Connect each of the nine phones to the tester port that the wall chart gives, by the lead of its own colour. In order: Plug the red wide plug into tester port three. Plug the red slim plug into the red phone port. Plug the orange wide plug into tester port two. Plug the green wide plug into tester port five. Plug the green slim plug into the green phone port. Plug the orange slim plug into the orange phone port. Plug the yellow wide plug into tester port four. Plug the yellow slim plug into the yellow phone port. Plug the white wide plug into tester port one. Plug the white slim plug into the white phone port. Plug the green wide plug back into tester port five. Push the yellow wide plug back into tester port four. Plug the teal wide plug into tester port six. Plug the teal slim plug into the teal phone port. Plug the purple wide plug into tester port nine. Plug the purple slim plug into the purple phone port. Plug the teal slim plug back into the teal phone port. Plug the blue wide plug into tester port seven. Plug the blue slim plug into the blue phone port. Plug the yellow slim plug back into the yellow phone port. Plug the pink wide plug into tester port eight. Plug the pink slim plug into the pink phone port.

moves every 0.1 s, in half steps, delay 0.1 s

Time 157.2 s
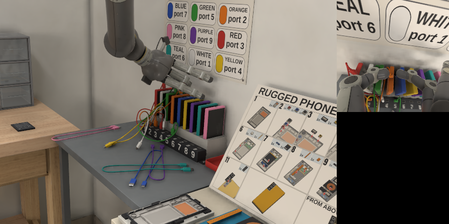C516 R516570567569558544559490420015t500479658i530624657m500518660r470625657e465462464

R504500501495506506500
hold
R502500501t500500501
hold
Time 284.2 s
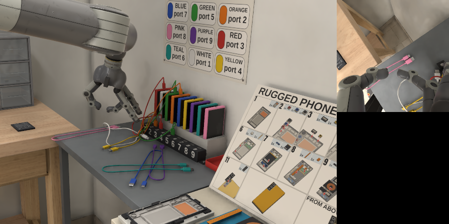C516 R447599581478596519597522497019t500478658i530625657m500520660r470625657e467518470

R502524501
R502524501e494518498
R503522503e493520499
R508516507
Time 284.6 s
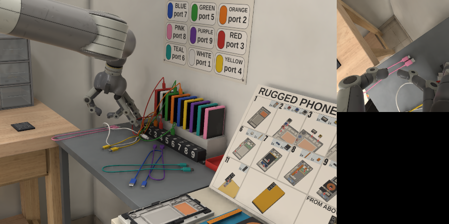C516 R447604581479596520597522497019t500478658i530625657m500520660r470625657e466522470

R509508511
hold
R502500501
R501500498
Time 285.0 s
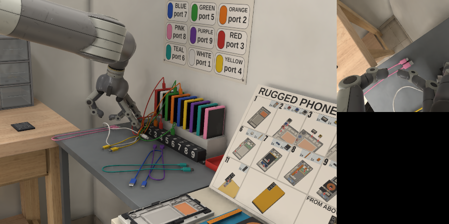C516 R449606583479596519597522497019t500478658i530625657m500520660r470625657e465523472

hold
hold
hold
R503502500
R503506500
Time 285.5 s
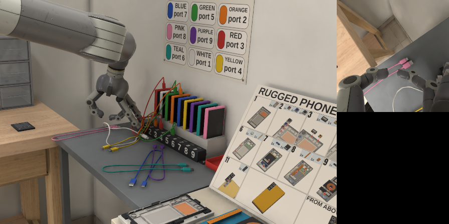C516 R449606583479596520597522497019t500478658i530625657m500520660r470625657e465523472

R503508500
R503508500
R503504500r500499501
hold
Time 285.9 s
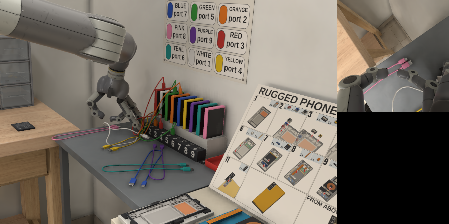C516 R449608583479596520598522497019t500478658i530625657m500520660r470625657e464524472

hold
hold
hold
R495502506r500499500
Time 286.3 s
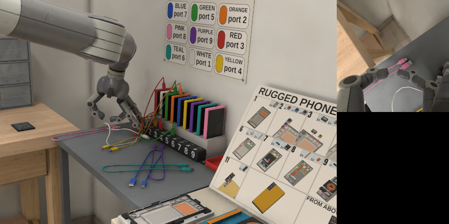C516 R450608583479596519598522497019t500478657i530625657m500520660r470624657e464524472

R490502512
R485502514r500501498
R484502513r500499500
R485500514
